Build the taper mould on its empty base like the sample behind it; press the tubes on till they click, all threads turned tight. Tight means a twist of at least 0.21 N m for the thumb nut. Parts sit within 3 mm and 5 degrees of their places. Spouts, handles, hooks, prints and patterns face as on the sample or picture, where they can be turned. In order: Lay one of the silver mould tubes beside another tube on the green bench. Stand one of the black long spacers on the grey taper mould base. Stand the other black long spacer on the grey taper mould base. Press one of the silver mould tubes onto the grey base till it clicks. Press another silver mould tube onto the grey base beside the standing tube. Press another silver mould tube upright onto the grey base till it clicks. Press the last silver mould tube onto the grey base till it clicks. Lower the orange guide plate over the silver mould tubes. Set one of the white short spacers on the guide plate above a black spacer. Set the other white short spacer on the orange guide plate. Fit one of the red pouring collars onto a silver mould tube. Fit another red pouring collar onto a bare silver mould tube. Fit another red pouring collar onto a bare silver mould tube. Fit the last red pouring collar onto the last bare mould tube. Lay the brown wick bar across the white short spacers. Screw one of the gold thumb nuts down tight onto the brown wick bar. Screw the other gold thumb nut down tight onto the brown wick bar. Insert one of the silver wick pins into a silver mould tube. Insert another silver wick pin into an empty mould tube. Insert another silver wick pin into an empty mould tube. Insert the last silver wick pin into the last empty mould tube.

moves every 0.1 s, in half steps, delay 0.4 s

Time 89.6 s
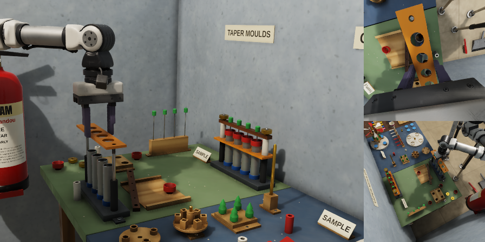C512 R448564489499600499413499451048e361505510

R500516500
R500530500
R500542500
R500544500
R500540500e503524506
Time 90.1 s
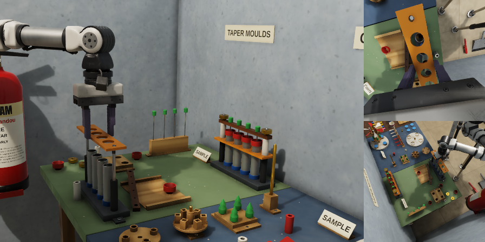C512 R448565489500600499413499450048e360506510

R500530500
R500516500
hold
hold
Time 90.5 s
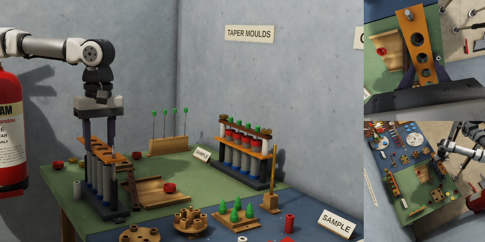C512 R448573489499600499413499450048e361510512

R500500500
R500504500
R500510500
R500512500
R500510500
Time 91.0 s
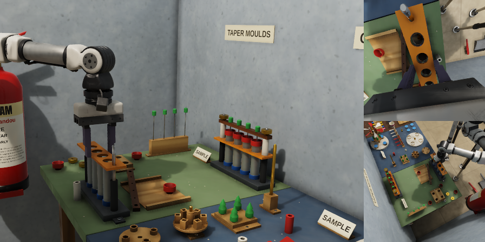C512 R448576489500600499413499451048e361511512

hold
hold
hold
R500512500
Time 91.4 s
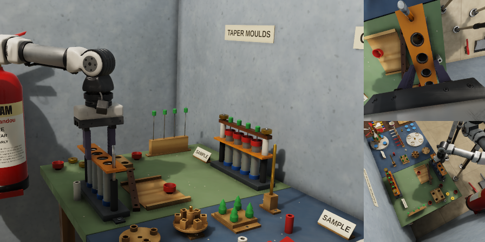C512 R448578489499600499413499451048e361512512

R500524500
R500526500
R500520500
R500510500
R500504500
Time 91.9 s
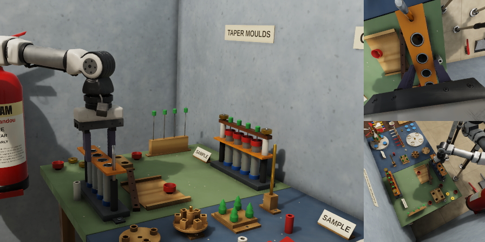C512 R448580489500600499413499451048e361513513

hold
hold
R500500500498500500515
hold
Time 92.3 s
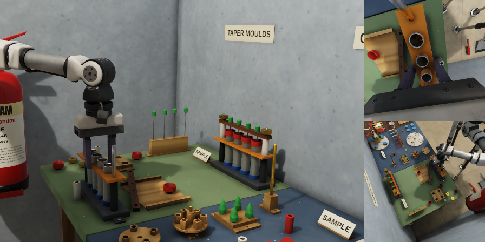C512 R448583489499600499413499451048e362514513

hold
R500502500
hold
hold
R500484500500500500476
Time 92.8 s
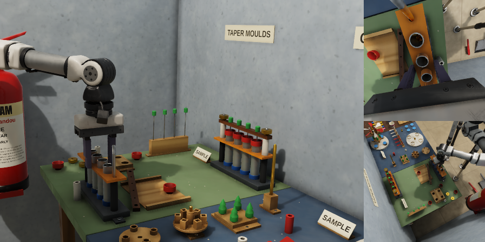C512 R448583489499600499413499451048e362514513

R500456502
R499426510
R495404524
R490404545e478468483
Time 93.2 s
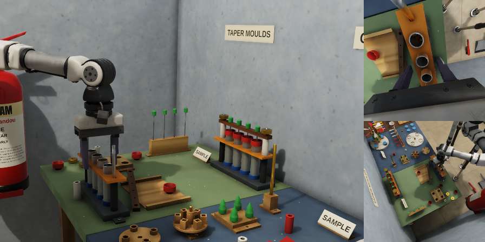C512 R448582489499600498413499451063e362514513

R485418573e472482484
R480444594e471498488
R477470608
R476496614
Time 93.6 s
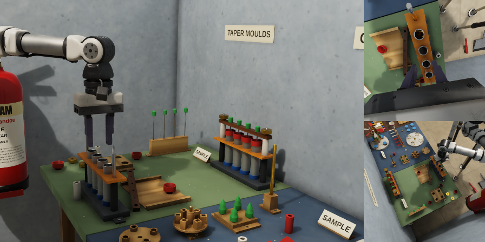C512 R447565494499600499413499450039e358507510

R476514616502500500500
R476526614
R476536612
R478544610
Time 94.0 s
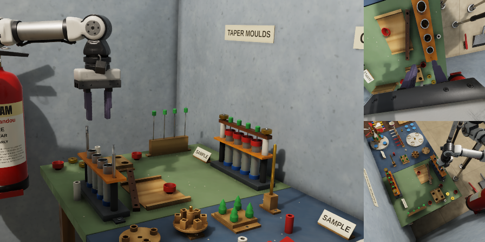C512 R443557514500600498413499451039e353507508

R479552608
R479560604
R480566600
R483570591
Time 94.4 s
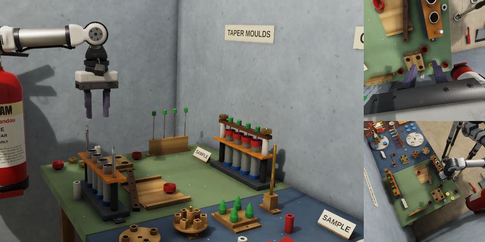C512 R438564537500600498413499451039e353512509

R486570579
R489566559
R493560539
R498544520
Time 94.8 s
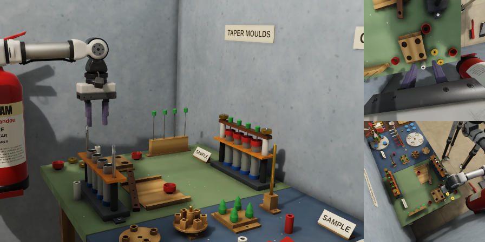C512 R433576557500600499413499451039e356519512

R499522508
hold
hold
hold
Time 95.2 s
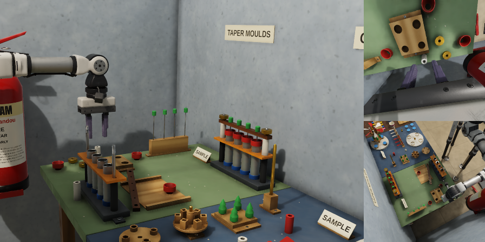C512 R431588566499600499413499451039e359526513

R500524500
R500546500500500500470e502530502
R500554500
R502542502
R500522500
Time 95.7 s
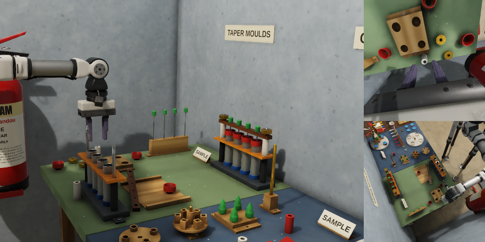C512 R431589566499600500413499451039e359526513

R500508500
hold
hold
hold
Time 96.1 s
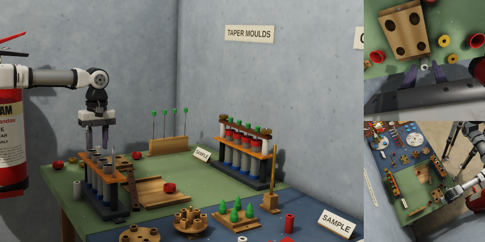C512 R431598567499600499413499451033e359532513

hold
R500472500
R500440498
R501410490
R503398474
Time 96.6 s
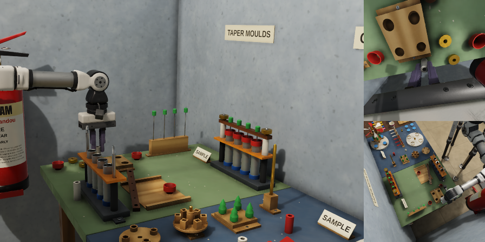C512 R431599567499600499413499451017e359532513

R504398452
R504406434
R506416418
R507424408
